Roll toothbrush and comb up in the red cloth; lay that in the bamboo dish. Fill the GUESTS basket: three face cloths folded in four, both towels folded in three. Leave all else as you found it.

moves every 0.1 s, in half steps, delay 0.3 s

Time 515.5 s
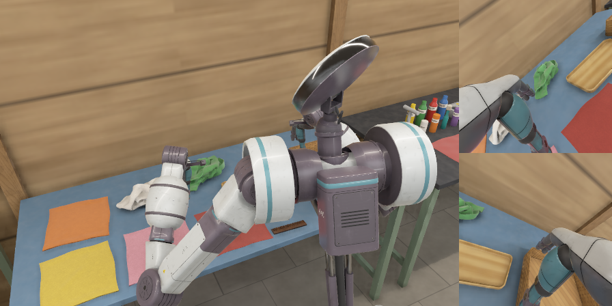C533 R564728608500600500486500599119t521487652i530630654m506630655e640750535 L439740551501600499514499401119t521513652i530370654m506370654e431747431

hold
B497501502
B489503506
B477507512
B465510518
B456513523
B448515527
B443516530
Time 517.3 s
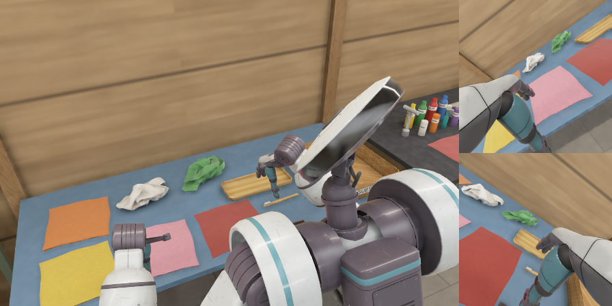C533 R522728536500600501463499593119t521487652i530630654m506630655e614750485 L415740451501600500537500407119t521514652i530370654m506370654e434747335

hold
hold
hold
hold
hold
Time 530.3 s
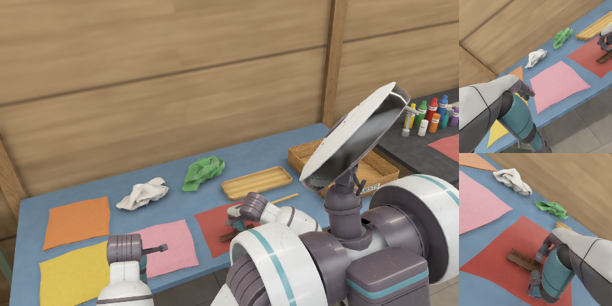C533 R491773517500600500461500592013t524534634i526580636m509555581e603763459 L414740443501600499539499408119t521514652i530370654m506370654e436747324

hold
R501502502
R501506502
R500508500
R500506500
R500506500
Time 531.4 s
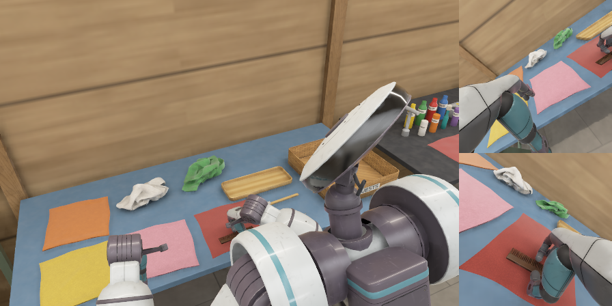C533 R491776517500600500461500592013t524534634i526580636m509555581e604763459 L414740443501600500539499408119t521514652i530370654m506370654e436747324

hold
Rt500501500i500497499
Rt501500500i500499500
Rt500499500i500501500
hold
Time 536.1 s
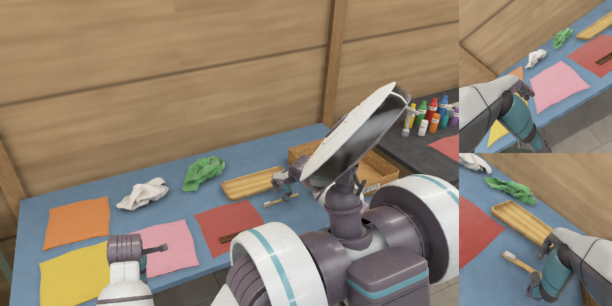C533 R541771570500600500458500591018t524531633i525586635m509554593e636748474 L414740443501600500539499408119t521514652i530370654m506370654e436747324

R499510498t500499500
Rt500501500i500498500m500500499
Ri500499500m501500500
Rt500500499
R502502499t500502499i500498499m500500499
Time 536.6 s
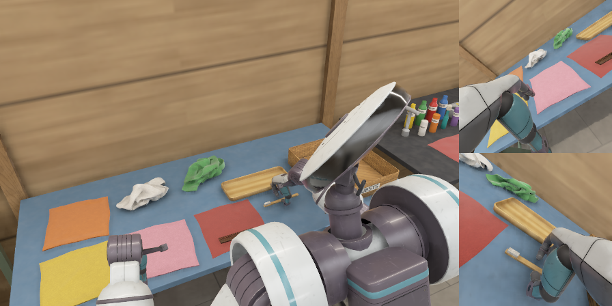C533 R540775569500600500458500591016t524532633i526583635m508554592e636750473 L414740443501600500539499408119t521514652i530370654m506370654e436747324

R502504499t500502500i500499500m500500501
R500506500t500501500i500499500m499500500
R500508500t500502500i500498500m500500497
R500508500498500501500t500499500i500500501m500500501
R500508500t500501500i500499500m500501500
R501508502t500500501i500501501m500500502
R500508500
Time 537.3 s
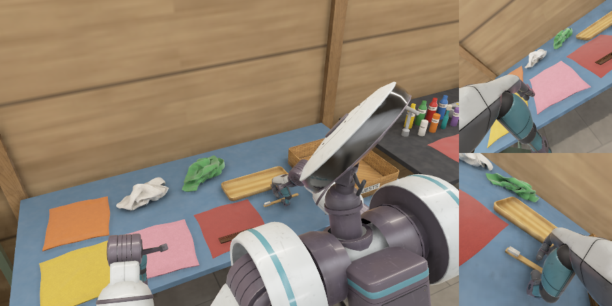C533 R541777569500600500458500591013t525534633i526582635m508554592e636750472 L414740443501600500539499408119t521514652i530370654m506370654e436747324

R500498500m500500501
hold
R500500500
hold
hold
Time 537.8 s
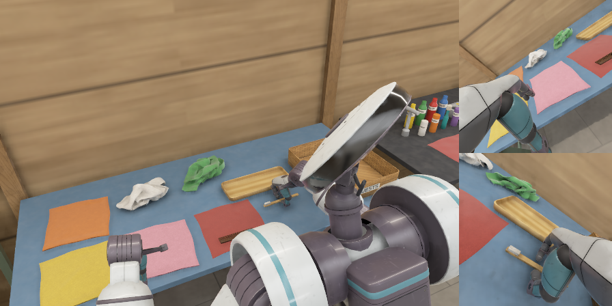C533 R541777569500600500458500591013t525535633i526581635m509554592e636750472 L414740443501600500539499408119t521514652i530370654m506370654e436747324

hold
Rt500503500i500497500
Rt499505500i500495500
hold
Rt500503500i501495500
Ri500495500
Ri500495500
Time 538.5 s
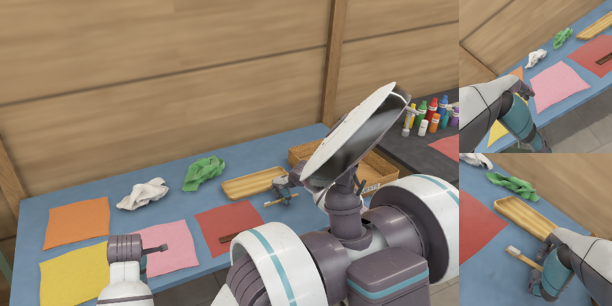C533 R541777569500600500458500591009t524537634i526579635m509554593e636750472 L414740443501600500539499408119t521514652i530370654m506370654e436747324

Rt500503500i501495500
Rt500504500i501495500
Rt500501500i500499500
R500502500t500501499i500499499m500500499
Rt500503498i500497498m500499496
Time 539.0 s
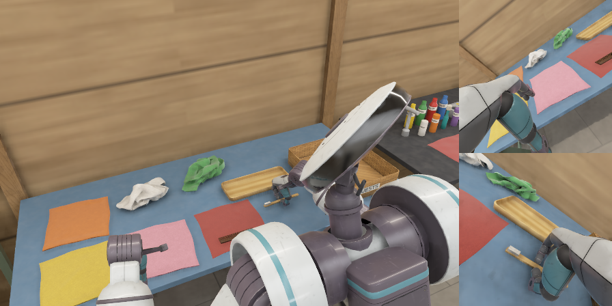C533 R541777569500600500458500591003t524540634i527572635m509554593e636750472 L414740443501600500539499408119t521514652i530370654m506370654e436747324

hold
R500502500i501496499m500500496
Rt501504499m500500496
R500504500m500500496
Rm500500496
R500502500
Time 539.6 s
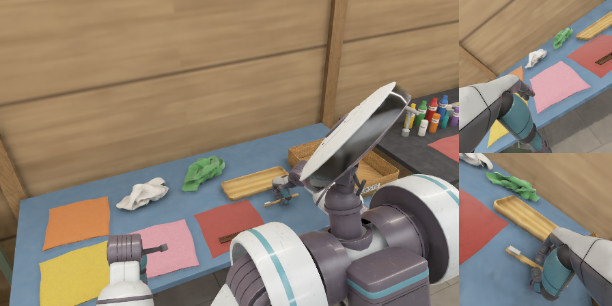C533 R541777569500600500458500591000t524542633i527571635m509554589e636750472 L414740443501600500539499408119t521514652i530370654m506370654e436747324

Rm500500497
hold
Rm500501497
hold
hold
hold
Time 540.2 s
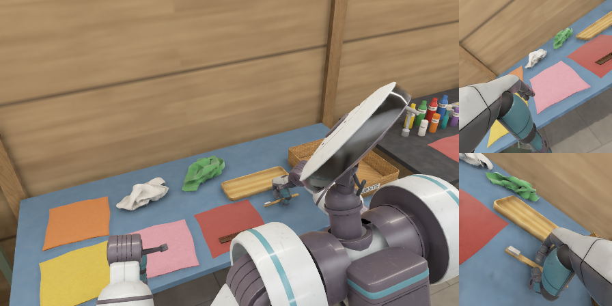C533 R541777569500600500458500591000t524542633i528570635m509554582e636750472 L414740443501600500539499408119t521514652i530370654m506370654e436747324

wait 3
R500496500
R500492500
R500488500
R500486500
R500486500
R500486500
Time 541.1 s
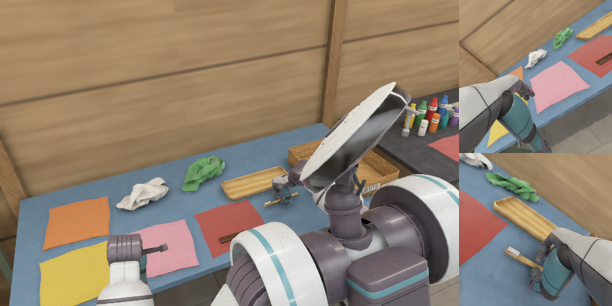C533 R541776569500600500458500591000t525542634i527571636m509555581e636750472 L414740443501600500539499408119t521514652i530370654m506370654e436747324

R500486500
R500486500
hold
hold
Rt500504498i500496498
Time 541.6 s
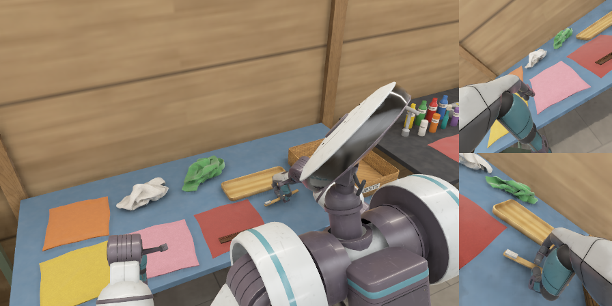C533 R541772569500600500458500591000t525542634i528570636m509555581e636749473 L414740443501600500539499408119t521514652i530370654m506370654e436747324

hold
R497498499
R489494490
R478488479502500499500
R469482470
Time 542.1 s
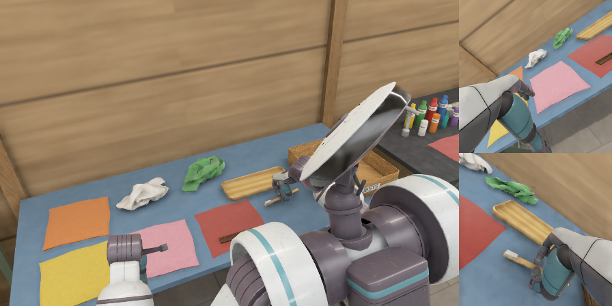C533 R541772569500600500458500591000t524542634i527570636m509555581e636749474 L414740443501600500539499408119t521514652i530370654m506370654e436747324

R464480463
R460478459
R457480456500502500500
R454484455
R453490453
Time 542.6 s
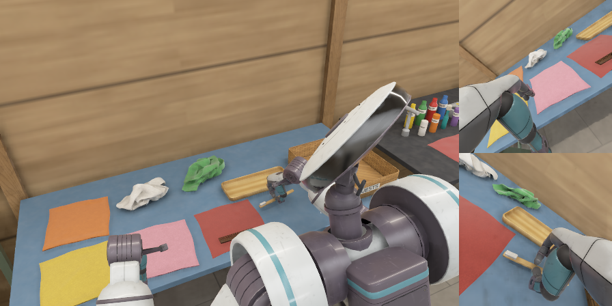C533 R533768561500600501458500591000t524542634i527570636m509555581e633750473 L414740443501600500539499408119t521514652i530370654m506370654e436747324

R455494452
R457498451
R457500451500502500500
R456502449e472512491
R458502449
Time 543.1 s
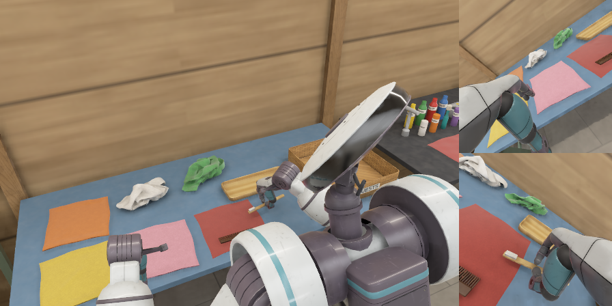C533 R521765549500600501459499591000t524542634i527570636m509555581e625754471 L414740443501600499539499408119t521514652i530370654m506370654e436747324

R458502449
R458502449
R458504449
R458504449497502499500
R458506449
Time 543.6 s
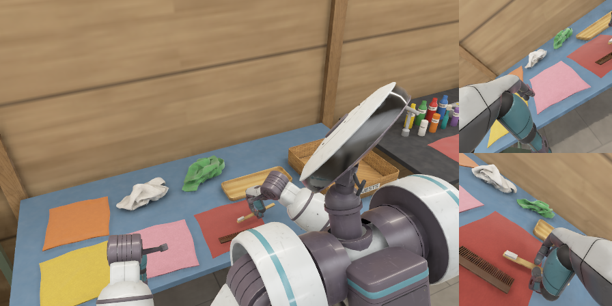C533 R509765535500600501460499592000t524542633i527570636m509555581e617758468 L414740443501600499539499408119t521514652i530370654m506370654e436747324

R457506451
R456508454e470508487
R461514460
R469522470
R479526481500500500500
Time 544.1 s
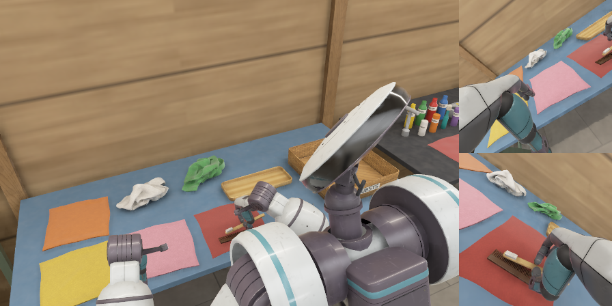C533 R497766521500600500461500592000t524542633i527570636m509555581e607761463 L414740443501600499539499408119t521514652i530370654m506370654e436747324

R488522492
R496514495
R499506498
hold
hold
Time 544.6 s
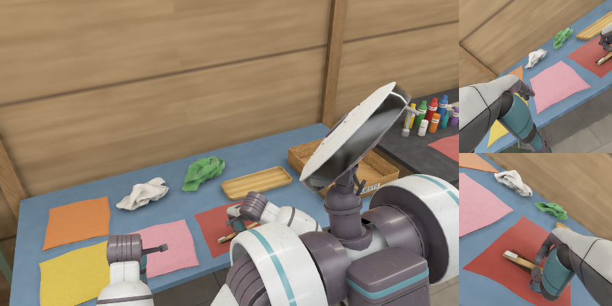C533 R491772515501600500461500592000t524542633i527570636m509555581e602763459 L414740443501600500539499408119t521514652i530370654m506370654e436747324

hold
R500504500501504502500
R501508502501508502500
R499508503500510500500
R499506503500510500500
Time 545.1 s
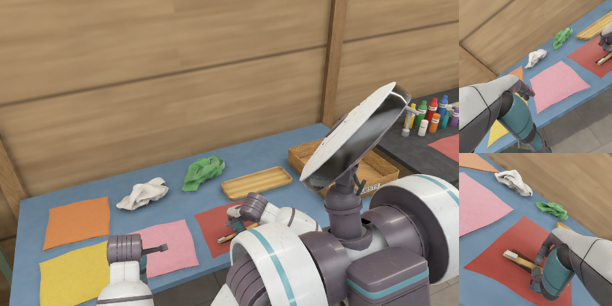C533 R491772515500600500461500592000t524542633i527570636m509555581e603764459 L414740443501600500539499408119t521514652i530370654m506370654e436747324

R499504503
hold
hold
hold
R500502500
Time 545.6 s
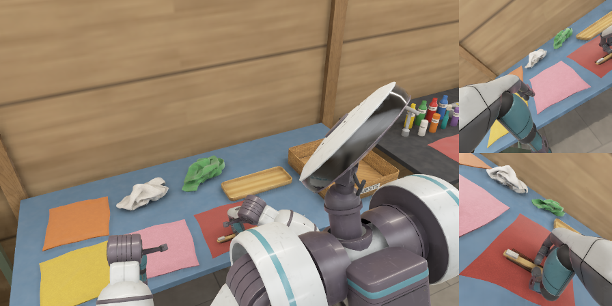C533 R491774516499600500468500595000t524542633i527570636m509555581e601765457 L414740443501600500539499408119t521514652i530370654m506370654e436747324

R500504500
R500504500t502504499
R500500500
hold
hold
hold
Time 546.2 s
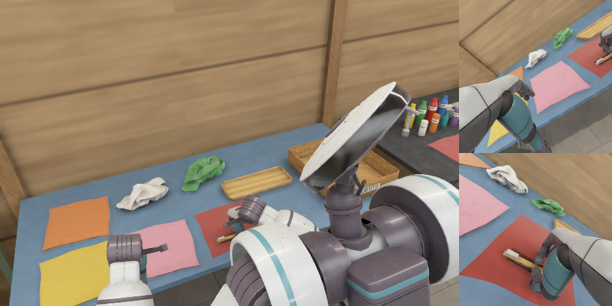C533 R491774516499600500467499595000t524542633i527570636m509555581e601765457 L414740443501600500539499408119t521514652i530370654m506370654e436747324

hold
hold
hold
Rt500502499i500498499
Rt499500500i500500501
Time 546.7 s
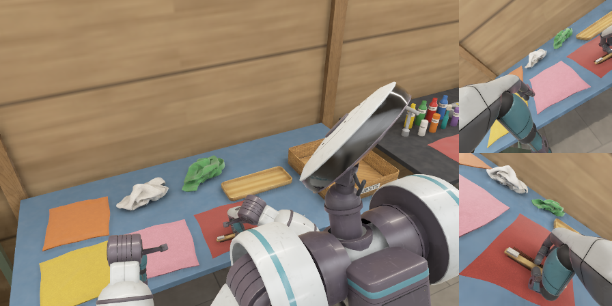C533 R491774516499600500467500595000t525542634i527570636m509555581e601765457 L414740443501600500539499408119t521514652i530370654m506370654e436747324

R500500500t500499500i500501500
hold
Rt500498500i500502499
Rt500498500
Rt500495500i499507500m500499505
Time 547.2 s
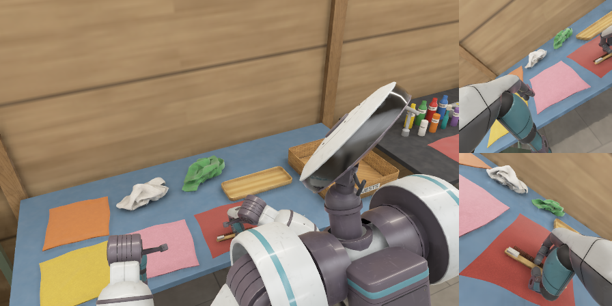C533 R491774516500600500467500595000t525542634i527571636m509555581e601765457 L414740443501600500539499408119t521514652i530370654m506370654e436747324

Rt500493500i499509500m500500507
Rt500491500i499510500m500500508
Rt499495500m500500507
Rm500500505
hold
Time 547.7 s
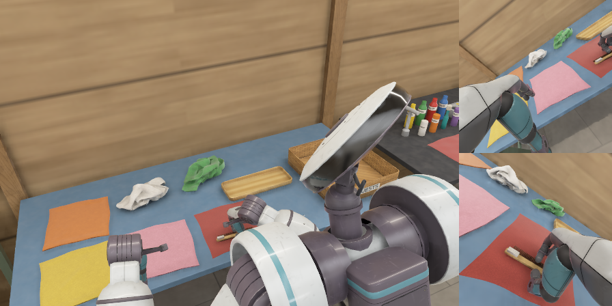C533 R491774516500600500467499595010t525536634i526579635m509554586e601765457 L414740443501600500539499408119t521514652i530370654m506370654e436747324

Rm500500502
hold
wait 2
R500484500t500497500i499504500e503490521
R500468500t500495500i499505500e500484530
R502454499500496500500
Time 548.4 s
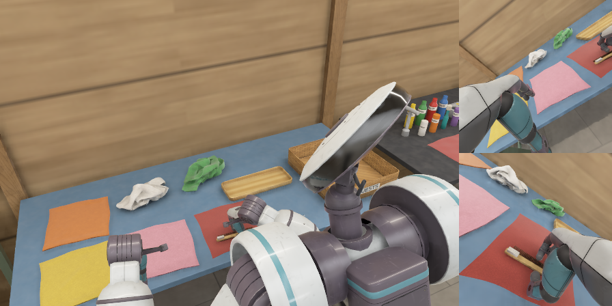C533 R491774516500600500467499595016t524532634i526583635m509554593e601765457 L414740443501600500539499408119t521514652i530370654m506370654e436747324

R504452498499492498500
R508460499499486498500i500501500
R513476499499480498500
R515486500498476501500
R517490499498476501500
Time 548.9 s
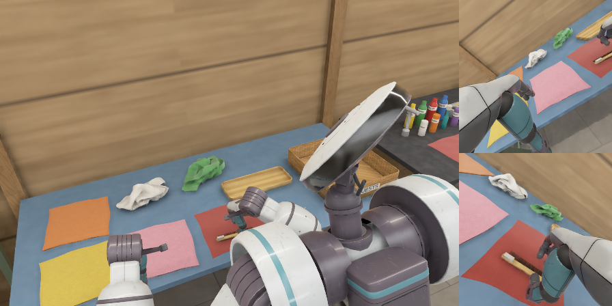C533 R491764515500600501463499593023t524528634i525588635m509554593e601762462 L414740443501600500539499408119t521514652i530370654m506370654e436747324

R516494497500476500500
R514496498500476500500
R514496498498478501500
R514498498498480501500
R510500498498484501500
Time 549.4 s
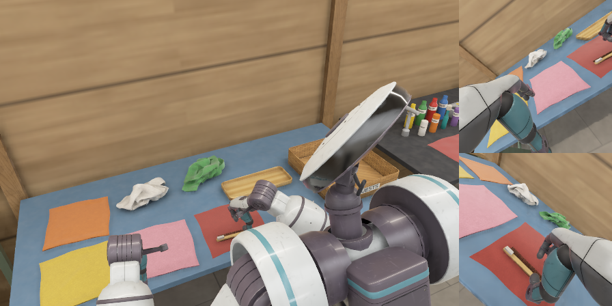C533 R495761515500600501444500583023t524528634i525589635m509554593e609759466 L414740443501600500539499408119t521514652i530370654m506370654e436747324

R506500499498490501500
R502500499
R502500499500498500500
hold
hold
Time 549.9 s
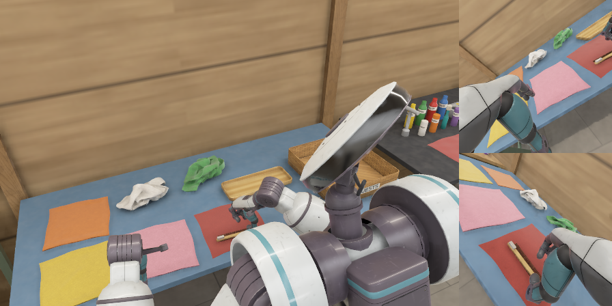C533 R498760514500600500432500573023t524528634i525589635m509554593e615757468 L414740443501600500539499408119t521514652i530370654m506370654e436747324

hold
Rt501498504i499504506
Rt501487514i497517516
Rt502471519i497531518
Rt498467514i498531511
Rt499472504i500522501
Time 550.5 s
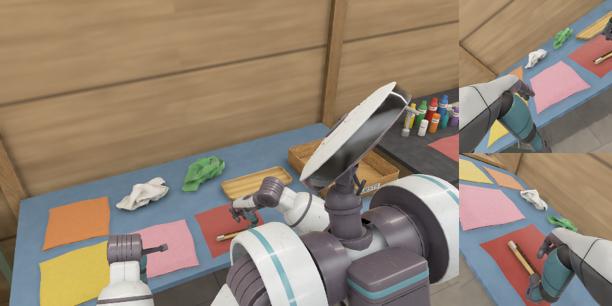C533 R498760514500600500432500573026t524526636i524591639m509554593e616757468 L414740443501600500539499408119t521514652i530370654m506370654e436747324

Rt496485499i500510498
hold
hold
hold
Lm500501500
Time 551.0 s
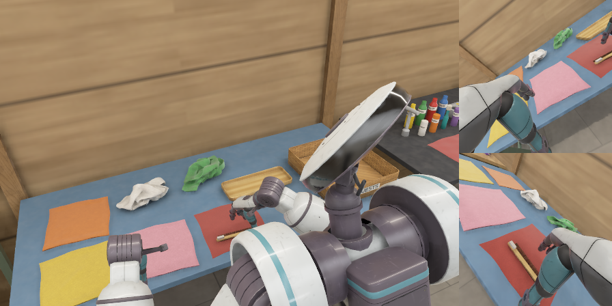C533 R498761514500600500432500573084t522487652i521629653m509554593e616757468 L414740443501600500539499408119t521514652i530370654m506370654e436747324

Li497500500m500518500
Li495500500m500550485
Li493500499m502567457
Li494500499m503554442
Lm503526455
hold
Lm500501494
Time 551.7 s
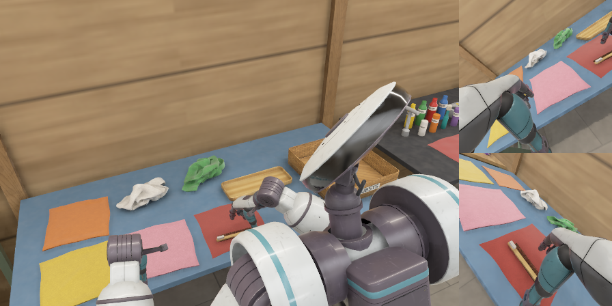C533 R498760514500600500432500573085t521486652i521630653m509554593e616757468 L414740443501600500539499408098t521514652i525371653m506420639e436747324

Lm500500498
Rt500505501i500492502 L501500502t500499500i500508502
R503500501500498500500t500509501i500488502 L510502507503506501500t500495501i500512502
R504500500503494501500t500511501i500486502 L518504516503512501500t500492501i500514501
R508500499505490502500t500511500i500488500 L528506523503518503500t500490501i500512500
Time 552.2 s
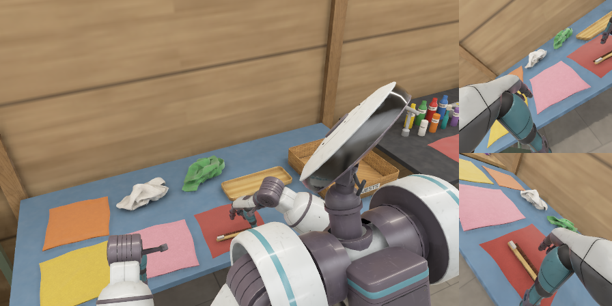C533 R498760514500600500432500573085t521487652i521629653m509554593e616757468 L414740443501600500539499408085t521514652i521371653m509445593e436747324

R512500497505488502500t500511500i500490500 L534506529506522504500t500490500i500510500
R512500497505486502500t500511500i500490500 L540508532508526503500t500490500i500510500
R513502499505484502500t500511500i500490500 L541510534508528503500t500489500i500511500
R514502498507482501500t500511500i500489500 L539512533506528504500t500489500i500511500
R514500498508484503500t500511500i500489500e540488506 L539512533507526506500t500489500i500511500e503508512
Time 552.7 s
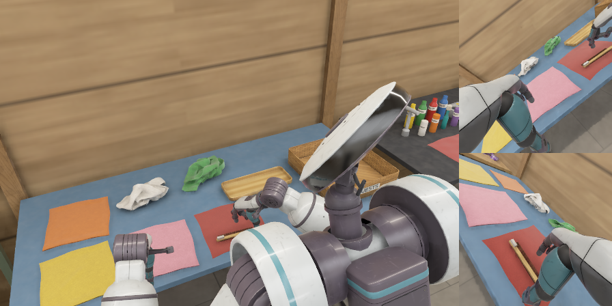C533 R500760514499600504426497567058t521503653i521609655m509554593e620757469 L421741449498600503524504403062t522501653i521391654m509445593e436747325

R512500497508484503500t500511500i500489500 L540512532509526505500t500489500i501511500e506508513
R513502499507482501500t500510500i501489500 L540512532507528506500t500489500i501511500e500504511
R512502497507482501500t500509500i500495500 L538512531507528506500t499489500i500504500
R514502496509482500500t500508500i500495500 L537514530507526506500t500490500i500504500
R513500494509482500500t501505499i501492499m500500499 L537516530508526508500t500495500i500499500
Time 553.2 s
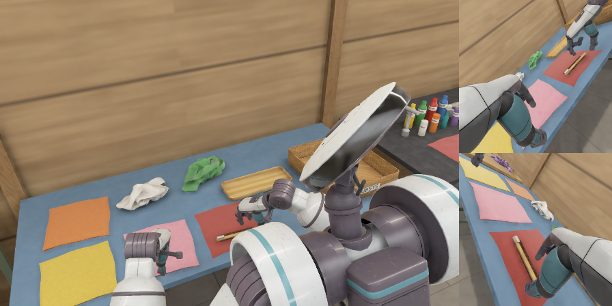C533 R504760514497599511416491554033t521520653i522593655m509554593e629754470 L432744459495599511498510401038t522485653i522408654m509446593e436748328

R514498498509482500500t500498500i500499500m499500500 L537516530508526508500t501496499i501508499m500500499
R513500499509480500500t500500501i500499500m499500500 L537516530506526508500t500501500i500500501m499500500
R513502499509480500500t500503500i500497500m500501500 L537516530506526508500t500498500i500501500m500500501e497504519
R512502497509482500500t501515497i502486497m501500497 L536516528508526508500t500497500i500502500m500500501e499506518
R514502496509480500500t500502500i500501500m501500500 L535518526507526510500t501485497i502515496m500500497e498504514
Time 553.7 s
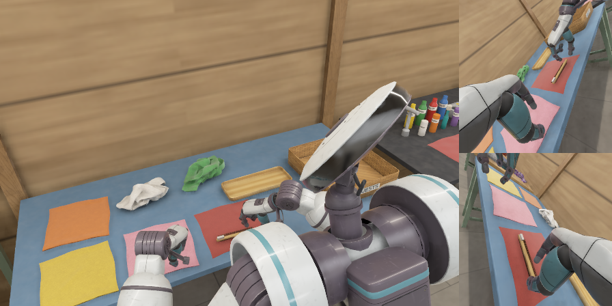C533 R507761513494598519408487538022t521527653i523585654m508554592e638750471 L442748467491598518472515405023t522473653i523415654m509446592e434748331

R513500494511480500500m500500501 L535518526507526510500t500499500i500499500m500500499
R512498497511480500500 L535518526507526510500t499501501i499495501
R514504496511480500500 L535520526507524510500m500500502
R513502499511480500500t500499500 L533518525507524510500
R514502496511478500500 L533520525507526510500
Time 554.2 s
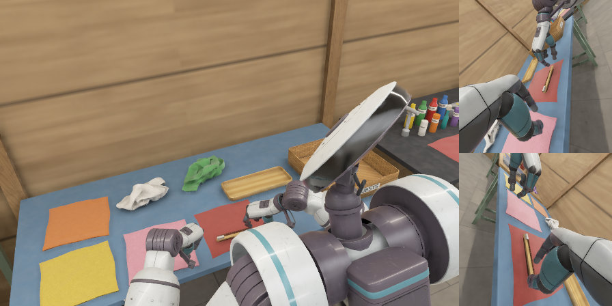C533 R510761512490596528403485519018t521531653i523584654m509554592e647745472 L452753475487596527448517416014t522467652i523420653m508446591e433748337

R512502497513478499500 L533520525507526510500
R514506496513478499500 L534520522507524512500e502506519
R511510495512478497500 L531522521507524512500e504508518
R511514495515478495500 L530524519508524514500
R512518497515478495500 L529524520506522515500
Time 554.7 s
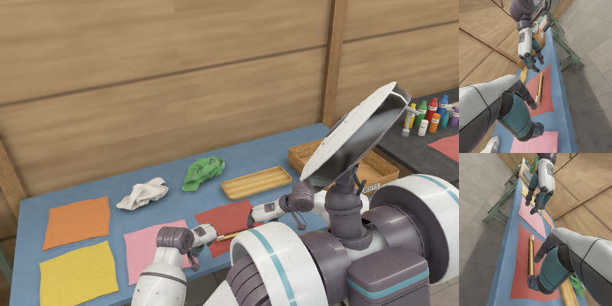C533 R513761512485592537401485497020t521530653i523586655m509555593e655739474 L461758483484592536428514432021t521470653i522414655m508446593e431748343

R512520497515478494500 L528524518506520515500
R511520495516478493500 L528524518507520516500
R510520493515480494500 L524524516506520515500
R509518496513484494500 L521520513507516512500
R505514498511486495500 L517516508507512510500
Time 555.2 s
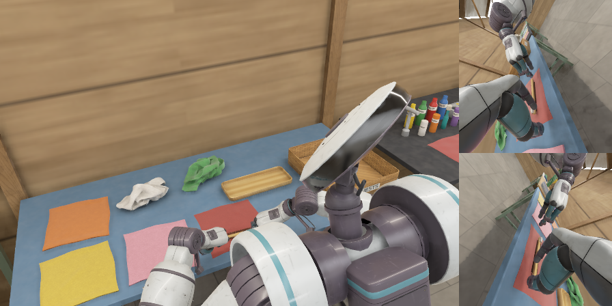C533 R516765511481587546404492474020t521530653i523586655m509555593e661733476 L469765488480587546414507449021t521470653i522414655m508446593e431749348

R505510498507490497500 L511514506503510507500
R504506498504494498500 L506506504
hold
L500500500500500500500
hold
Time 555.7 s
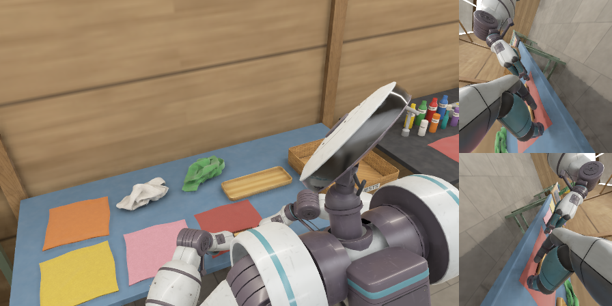C533 R518769510478582553408500462020t521530653i523586655m509555593e664730477 L473769492478582553408500461021t521470653i522414655m508446593e431749351

hold
R500504500 L504504500
R501510502 L508510503
R503512501 L511514504
R502510499 L509512505
R502506499 L505506502
hold
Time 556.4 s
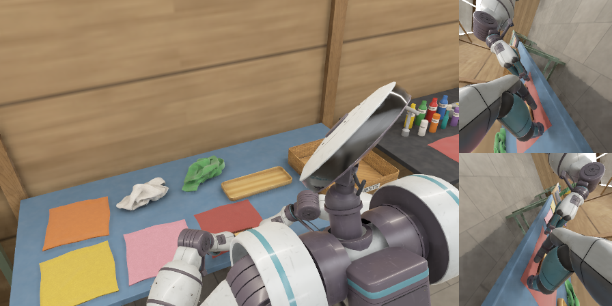C533 R518770511478582552408500461020t521530653i523586655m509555593e664730477 L474770492478582553408500461021t521470653i522414655m508446593e432750351

hold
R500502500
R499502503 L500502500
R499504503 L499504503
R499504503
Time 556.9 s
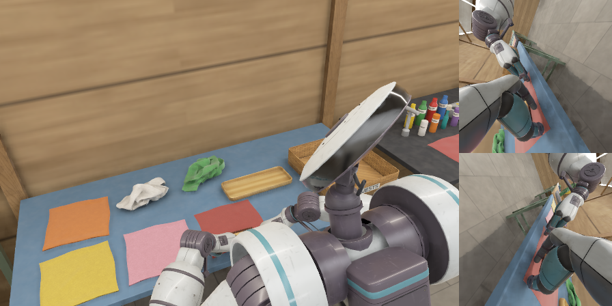C533 R519772511478582553408500461020t521530653i523586655m509555593e665730477 L476772492478582553408500461021t521470653i522414655m508446593e433751352

R499506503 L498502501
R499506503
R499508503i500501500 L499502503
hold
R500506504 L499504503
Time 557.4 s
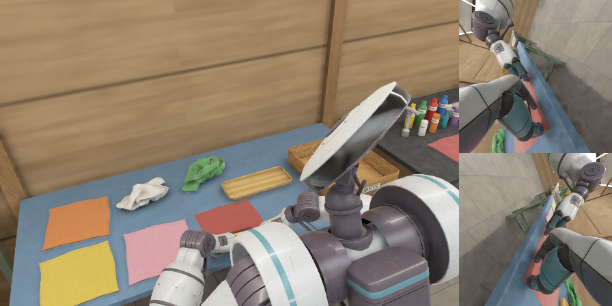C533 R518772511477582553408500461020t521530653i523585654m509555593e664730477 L476773493478582553408500461021t521470653i522414655m508446593e433751352

Ri500502501 L499504503
L499504503
Ri500502501
hold
Ri499503501
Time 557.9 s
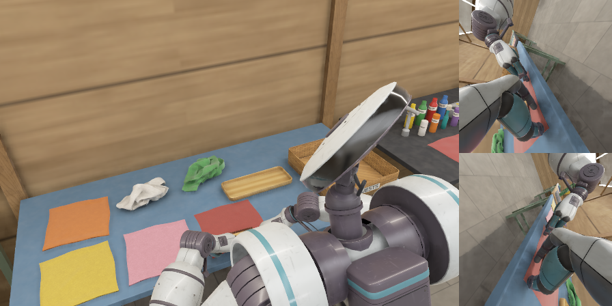C533 R518772511477582553408500461020t521530653i523585655m509555593e664730477 L475773493478582553408500461021t521470653i522414655m508446593e433751352

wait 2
R498508501500500500500 L499502503
R498508501499500503500i499503500 L499506503
R501508502 L499506503502500499500
R501508502498502501500i500503499 L498506501
L498506501
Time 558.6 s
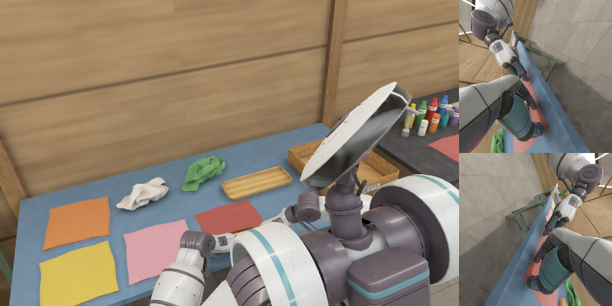C533 R518772511476582553408499461020t521530653i522586655m509555593e665730477 L475774493478582553408500461021t521470653i522414655m508446593e433751352

R501506502498500501500 Lt501500500
R499506503t503500500
Rt502504500i500496500m500500499
R499508503t503509499i501491499m500499496
Rt503514497i502486497
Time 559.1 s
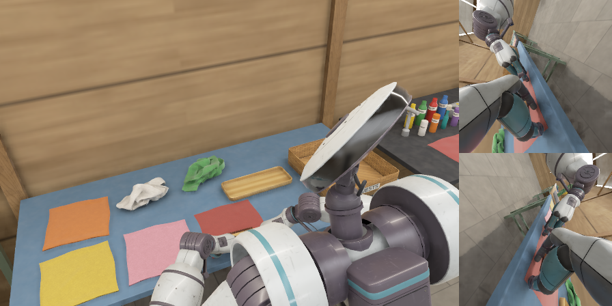C533 R518773511476582552408497461021t519530653i522589654m509555593e665730476 L475774493478581554408501461020t521470653i522413655m508446593e433751351

Rt503510498i502489498m500500496 Lt502500500
Rt502503499i501495499m500500496 Li500501500
Rt501496501i500502501m500500496
Rt501494501i500503501m500500496
Rt501493502i499505502m500500496
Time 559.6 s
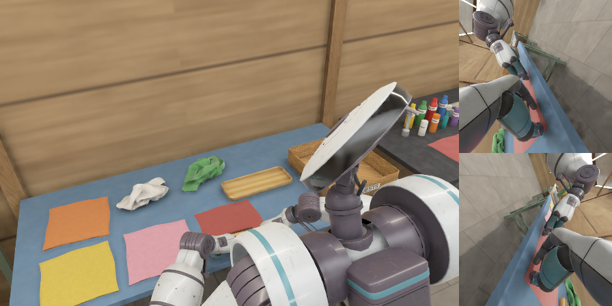C533 R518773511475582552408497461004t521541651i524578653m509554588e665730476 L475774494478581554408501461020t521470653i522413655m508446593e433751351

Rt501494501m500501499 Lt502500500
Rt501500501i499503501m500500502 Lt501498500i500502500
Rt501505500i500498500m500500502 L501506502t501495500i501505500
R498508501t502507499i501496499m500500498 L502506504
R496508500t502507499 L503506503t501495500i501506500
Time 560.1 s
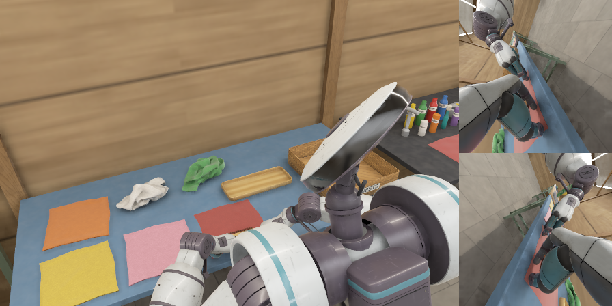C533 R518773511475582552408497461011t520536652i523580654m509555583e665730476 L475774494478581554408501461021t521471653i522414655m508446593e433751351

Rt502505499i501496499m500500496 L503506503t501496500i501506500
R497508499t501503500m500501497 L503508503t500496500i501506500
L503508503t500496500i501507500
R497508499i500497500m500501498 Lt500496500i501507500
Rt501502500 L503508501t500496500i501507500
